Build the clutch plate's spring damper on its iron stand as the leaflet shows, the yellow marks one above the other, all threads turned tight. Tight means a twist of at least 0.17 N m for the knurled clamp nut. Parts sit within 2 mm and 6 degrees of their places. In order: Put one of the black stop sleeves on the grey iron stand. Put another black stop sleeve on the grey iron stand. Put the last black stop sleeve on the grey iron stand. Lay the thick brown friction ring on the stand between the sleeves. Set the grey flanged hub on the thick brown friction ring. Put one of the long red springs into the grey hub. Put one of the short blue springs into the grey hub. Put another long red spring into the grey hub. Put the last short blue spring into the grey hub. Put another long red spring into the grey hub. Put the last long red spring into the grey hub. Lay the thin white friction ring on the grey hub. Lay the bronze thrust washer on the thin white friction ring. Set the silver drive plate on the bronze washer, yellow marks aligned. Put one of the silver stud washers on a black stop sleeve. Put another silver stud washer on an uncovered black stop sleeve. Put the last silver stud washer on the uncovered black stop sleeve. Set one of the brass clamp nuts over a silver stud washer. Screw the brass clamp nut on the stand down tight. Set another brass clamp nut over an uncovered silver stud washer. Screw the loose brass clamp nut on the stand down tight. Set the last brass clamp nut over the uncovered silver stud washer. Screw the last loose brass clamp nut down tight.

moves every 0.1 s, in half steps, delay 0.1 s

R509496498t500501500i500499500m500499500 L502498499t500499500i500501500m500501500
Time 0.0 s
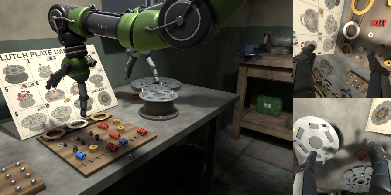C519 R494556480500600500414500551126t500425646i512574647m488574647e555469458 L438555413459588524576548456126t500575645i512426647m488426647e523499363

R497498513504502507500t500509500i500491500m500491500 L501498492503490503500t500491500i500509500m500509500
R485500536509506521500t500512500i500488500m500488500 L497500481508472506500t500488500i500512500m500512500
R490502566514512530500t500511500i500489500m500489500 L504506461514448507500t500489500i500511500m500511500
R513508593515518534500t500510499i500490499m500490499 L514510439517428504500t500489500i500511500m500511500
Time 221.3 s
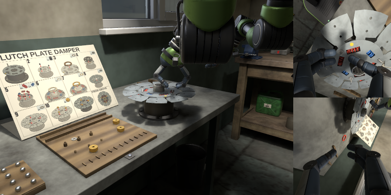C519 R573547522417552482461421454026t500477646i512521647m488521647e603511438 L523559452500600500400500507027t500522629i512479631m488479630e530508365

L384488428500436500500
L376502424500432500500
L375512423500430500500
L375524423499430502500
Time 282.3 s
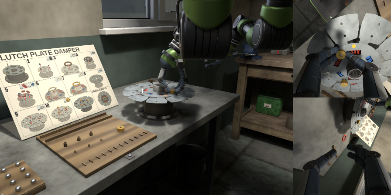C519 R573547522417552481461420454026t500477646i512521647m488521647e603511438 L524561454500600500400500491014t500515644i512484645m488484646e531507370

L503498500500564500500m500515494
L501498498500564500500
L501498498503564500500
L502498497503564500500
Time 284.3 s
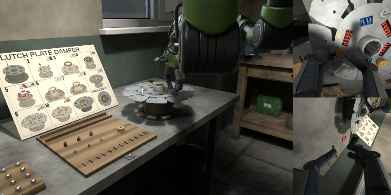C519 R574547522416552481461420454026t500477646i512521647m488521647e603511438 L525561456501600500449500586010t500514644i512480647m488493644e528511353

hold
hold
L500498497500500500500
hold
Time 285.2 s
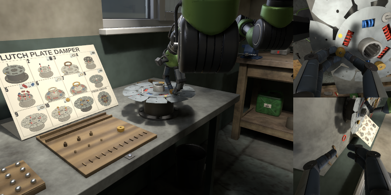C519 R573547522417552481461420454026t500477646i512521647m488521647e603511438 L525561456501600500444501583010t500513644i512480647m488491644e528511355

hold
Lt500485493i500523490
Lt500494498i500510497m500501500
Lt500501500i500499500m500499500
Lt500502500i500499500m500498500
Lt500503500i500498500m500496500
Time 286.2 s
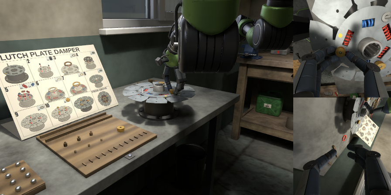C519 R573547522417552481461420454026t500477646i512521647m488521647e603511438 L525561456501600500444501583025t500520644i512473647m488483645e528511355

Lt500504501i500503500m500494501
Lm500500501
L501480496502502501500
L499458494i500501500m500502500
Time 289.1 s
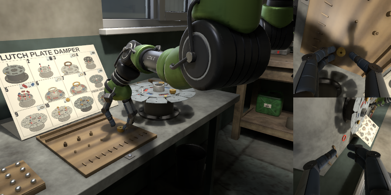C519 R573547522417552481461420454026t500477646i512521647m488521647e603511438 L477580418500600499406500534033t500525646i512475647m488475647e529512335

hold
hold
hold
Lt500495500i500505500m500505500
Li500506500
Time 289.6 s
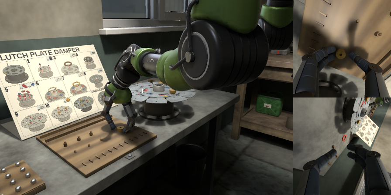C519 R573547522417552481461420454026t500477646i512521647m488521647e603511438 L477582418500600499406500534033t500525646i512475647m488475647e529512335

Lt500495500i500506500m500505500
Lt500495500i500506500m500506500
Lt500495500i500506500m500506500
Lt500495500i500506500m500506500
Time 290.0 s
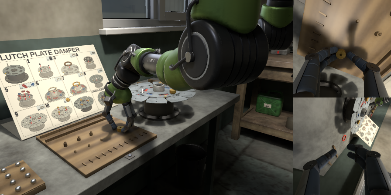C519 R573547522417552481461420454026t500477646i512521647m488521647e603511438 L477582418500600499406500534021t500520646i512482647m488481647e529512335

Lt500499500i500506500m500501500
Lt500495498i500504498m500504498
Lt500490496i500507497m500507497
Lt500489496
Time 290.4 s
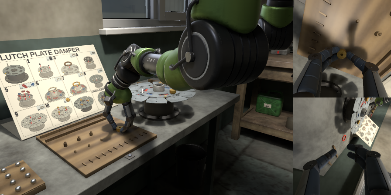C519 R573547522417552481461420454026t500477646i512521647m488521647e603511438 L477582418500600499406500534017t500518646i512486648m488484647e529512335

L501494498
L503472502t500491497i500507497
L505444509501496498500
L513416528503494500500m500507498
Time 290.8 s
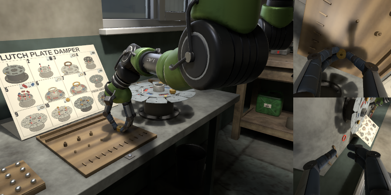C519 R573547522417552481461420454026t500477646i512521647m488521647e603511438 L477581418500600499406500534015t500516645i512485647m488484647e529512335

L521400547500490500500
L529396567500490500500t500491496i500508497
L535398582500488500500m500508497
L542414592500488500500t500489496i500509497m500509497
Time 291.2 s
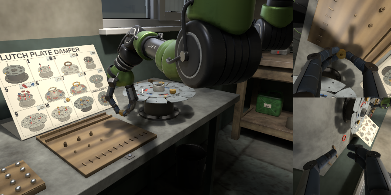C519 R573547522417552481461420454026t500477646i512521647m488521647e603511438 L480567425500600500405500530015t500516645i512485647m488484647e527512339

L546428603500488500500t500488495i500510496m500510496
L549446611500490500500
L552460618501490498500
L551478615501490498500t500489496
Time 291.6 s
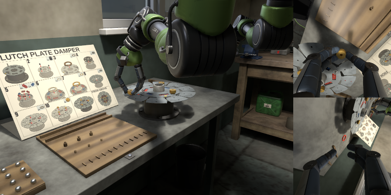C519 R573547522417552481461420454026t500477646i512521647m488521647e603511438 L486555441499600500403499524014t500516645i512485647m488485646e524511353

L549490608501490498500
L536506580500492500500
L523516552500494500500
L511520522
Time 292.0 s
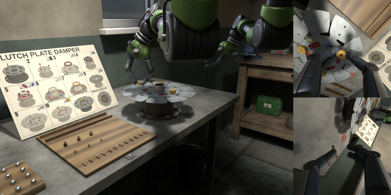C519 R573547522417552481461420454026t500477646i512521647m488521647e603511438 L494553458500600500402500519014t500516645i512485647m488485646e523507370

L505514507
hold
L500502497
hold
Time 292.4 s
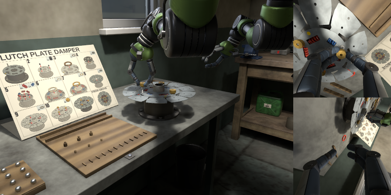C519 R573547522417552481461420454026t500477646i512521647m488521647e603511438 L495556462500600499402500517014t500516645i512485647m488485646e523506373

hold
hold
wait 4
L499496494
hold
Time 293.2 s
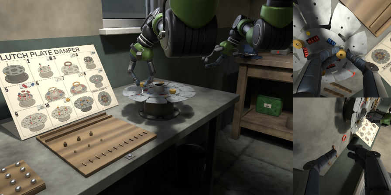C519 R573547522417552481461420454026t500477646i512521647m488521647e603511438 L495556462500600500402500518014t500516645i512485647m488485646e523506373

hold
hold
L500500497
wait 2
L499498494
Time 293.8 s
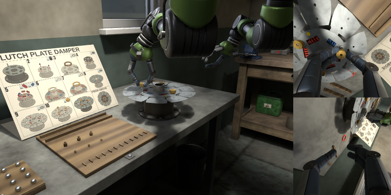C519 R573547522417552481461420454026t500477646i512521647m488521647e603511438 L495556461500600500402500518014t500516645i512485647m488485646e523506372

L499500492
L499504492
L501508493
L499510494
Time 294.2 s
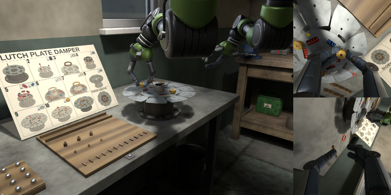C519 R573547522417552481461420454026t500477646i512521647m488521647e603511438 L495556461500600500402500518014t500516645i512485647m488485646e523506372

L500512497
L500512497
L500512497
L500512497
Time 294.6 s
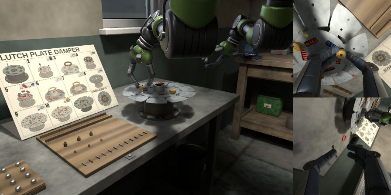C519 R573547522417552481461420454026t500477646i512521647m488521647e603511438 L495558461500600500402500518014t500516645i512485647m488485646e523506372

L500512497501506498500
L500510497501536498500i500511495
L501504498500570500500
L501502498502598501500
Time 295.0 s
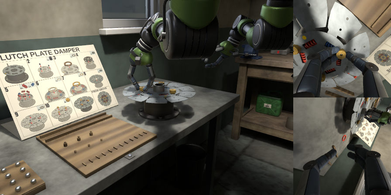C519 R573547522416552481461420454026t500477646i512521647m488521647e603511438 L495560461501600500403501526014t500516645i512486646m488485646e523507371

L501502498502610501500
L501502498502616501500
L501500498502610501500
L500500497503582500500
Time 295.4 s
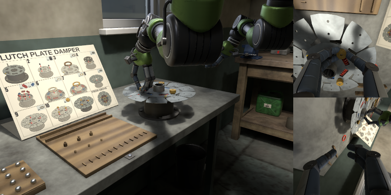C519 R573547522417552481461420454026t500477646i512521647m488521647e603511438 L495560461500600499434501575014t500516645i512486646m488485646e523509364

hold
L500500497503520500500
hold
hold
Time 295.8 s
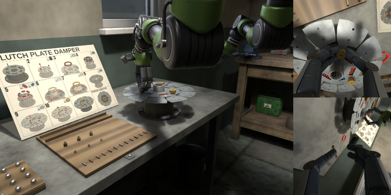C519 R573547522416552481461420454026t500477646i512521647m488521647e603511438 L495560461500600500457500590014t500516645i512486646m488485646e522510361

hold
Lt500494498i500505498m500504498
Lt500501500i500501500m500501500
Lt500502500i500499500m500499500
Lt500503500i500498500m500498500
Lt500503500i500496500m500496500
Lt500505500i500493500m500493500
Li500493500m500493500
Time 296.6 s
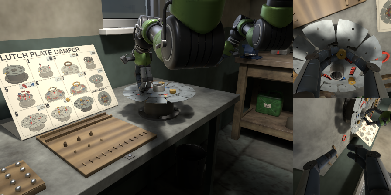C519 R573547522417552481461420454026t500477646i512521647m488521647e603511438 L495560461500600500458500591020t500520645i512483646m488482646e522510360

Lt500503500m500496500
hold
hold
L503498493500494500500t500501500
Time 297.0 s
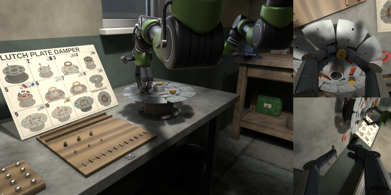C519 R573547522417552481461420454026t500477646i512521647m488521647e603511438 L495560461500600500458500591030t500524645i512476646m488477646e522510360

L507498485500486500500
L523498480500482500500
L545498479500486500500
L555498470
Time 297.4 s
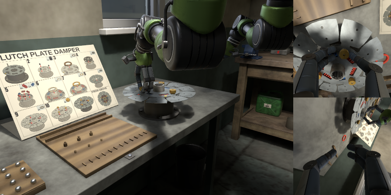C519 R573547522417552481461420454026t500477646i512521647m488521647e603511438 L497560459500600500452500588033t500526645i512476646m488477646e523510359

L551498449
L524500432t500494499
L485500432t500492499
L452500457t500493499
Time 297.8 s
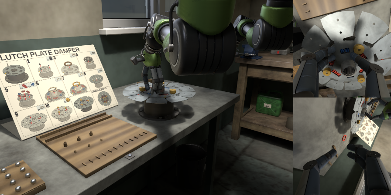C519 R574548522416552481461420454026t500477646i512521647m488521647e603511438 L504560453500600500450500587033t500526645i512476646m488477646e525511353

L437500498t500498500
L450500537t500501500
L478500562
L516498557
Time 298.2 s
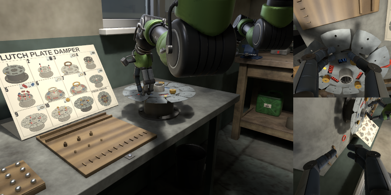C519 R573547522417552481461420454026t500477646i512521647m488521647e603511438 L495560452500600500450500587028t500521645i512476646m488477646e524511352

L551498536t500505501
L572496503t500504501
L565500460t500497500
L531500435t500493499
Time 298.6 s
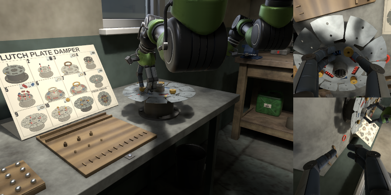C519 R573548522417552481461420454026t500477646i512521647m488521647e603511438 L501560458500600500450500587039t500532647i512476646m488477646e524510357

L489500430t500491499
L452500454t500492499
L437502496
L449502536t500499500
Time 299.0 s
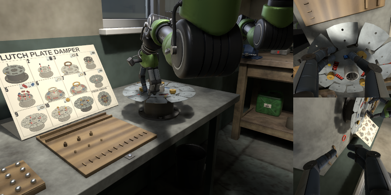C519 R574547521416552481461420454026t500477646i512521647m488521647e603511438 L500560449500600500450500587030t500524646i512476646m488477646e525512349

L480500561t500501500
L518498558t500502500
L554496535
L573496502t500503500
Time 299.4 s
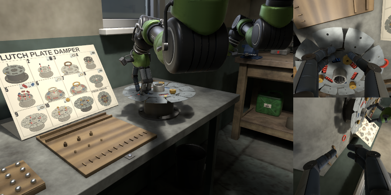C519 R573547522417552481461421454026t500477646i512521647m488521647e603511439 L495560456500600500449500586033t500526646i512476646m488477646e523511356

L564500459
L530500434t500494499
L486500430t500492498
L452500454t500493499
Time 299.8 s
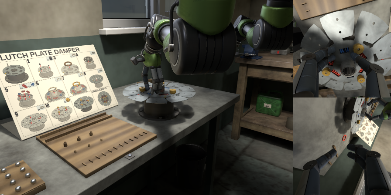C519 R574548522416552481461420454026t500477646i512521647m488521647e603511438 L504560453500600500450500587034t500528646i512476646m488477646e525511353

L437502496
L451502535t500499500
L480500561t500501500
L519498556
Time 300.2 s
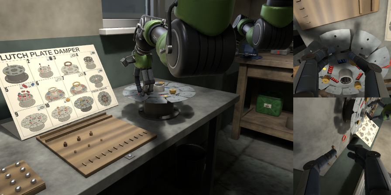C519 R573547521417552481461421454026t500477646i512521647m488521647e603511438 L495561452500600500450500587028t500521645i512476646m488477646e524511352

L552496534t500505501
L573496502
L564500459t500497500
L530500434t500493499
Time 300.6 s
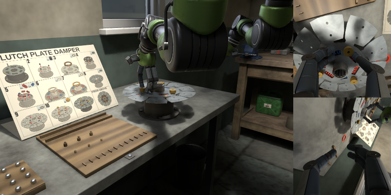C519 R573548522417552481461420454026t500477646i512521647m488521647e603511438 L501560458500600500450500587038t500532646i512476646m488477646e524510357

L486500430t500491499
L452500454t500492499
L437502496
L451502535t500500499
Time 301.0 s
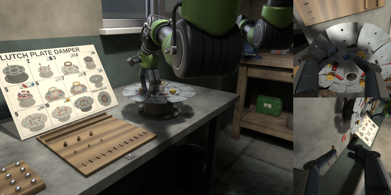C519 R574547521416552481461420454026t500477646i512521647m488521647e603511438 L500560449500600501450500587030t500523645i512476646m488477646e525512349

L481500559t500502500
L519498556
L554496535t500505501
L572496503t500504501
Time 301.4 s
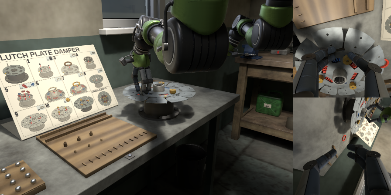C519 R572547522417552481461421454026t500477646i512521647m488521647e603511439 L495561456500600500449500586033t500526646i512476646m488477646e523511356

L564500459t500497500
L530500434t500493499
L488500429t500491499
L452500454t500492498
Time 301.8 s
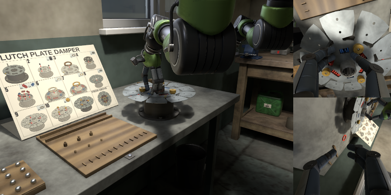C519 R574548522416552481461420454026t500477646i512521647m488521647e603511438 L504561453500600500450500587034t500528646i512476646m488477646e525511353

L435502494t500496499
L450502534t500500499
L481500559t500502500
L507498559
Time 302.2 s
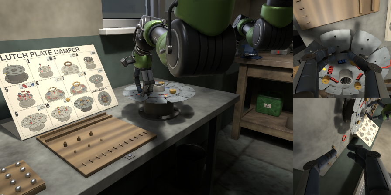C519 R573547521417552481461421454026t500477646i512521647m488521647e603511438 L495561452500600500450500587029t500522645i512476646m488477646e524511352

L516496541t500504501
Lt500503501
hold
hold
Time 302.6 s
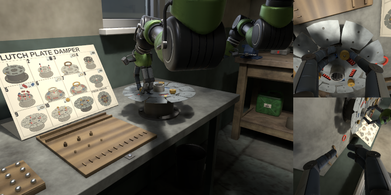C519 R573547522417552481461420454026t500477646i512521647m488521647e603511438 L496561459500600500450500587034t500527646i512476646m488477646e523510359

Lt500498500
L502500494t500497500
L523498493
L545498485t500496500
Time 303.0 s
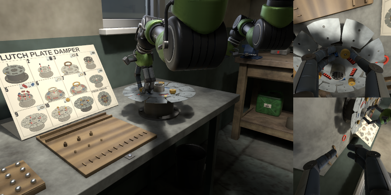C519 R573547522417552481461420454026t500477646i512521647m488521647e603511438 L497561459500600500450500587034t500527646i512476646m488477646e523510359

L553498463t500495499
L542500438t500493498
L506500428t500491498
L469500439t500492498
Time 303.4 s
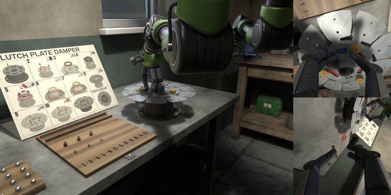C519 R574548522416552481461420454026t500477646i512521647m488521647e603511438 L504561454500600500450500587033t500526646i512476646m488477646e525511354

L443498478t500498499
L439500518t500502500
L464500551t500503501
L498500563t500503501
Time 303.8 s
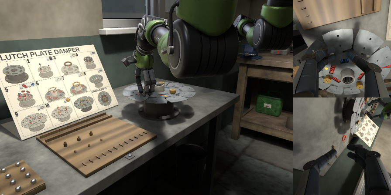C519 R573547521417552481461420454026t500477646i512521647m488521647e603511438 L496561451500600500450500587029t500522645i512476646m488477646e524511350

L537498547
L565496521t500505501
L570498479
L551500443
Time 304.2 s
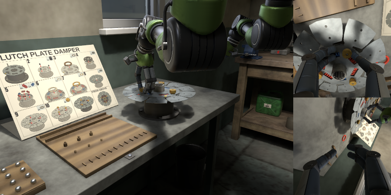C519 R572547522417552481461421454026t500477646i512521647m488521647e603511438 L497561458500600500450500586037t500531647i512476646m488477646e523510358

L509500431t500491499
L469500437t500490498
L440500473t500492498
L439500515t500498499
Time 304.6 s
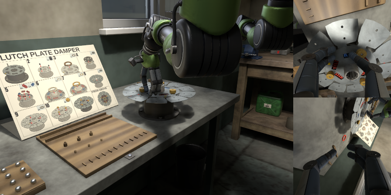C519 R574547522416552481461420454026t500477646i512521647m488521647e603511438 L501560449500600500450500587031t500524645i512476646m488477646e525512349

L464500551t500501500
L500500564t500502501
L537498547
L566496527t500511503
